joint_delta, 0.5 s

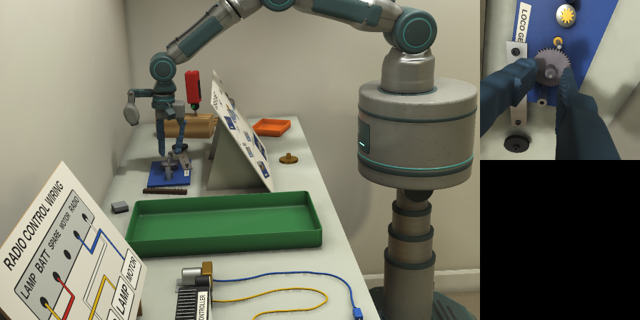R joints -6 65 60 0 51 94, 758 75 67, 6 0 -100, 100 4 6, 27. Torso joints 246. Base. Camera 548 1839 657, 0 -94 -34, -100 2 -5

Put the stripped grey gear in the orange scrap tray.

R500519504500477500500 B500500500
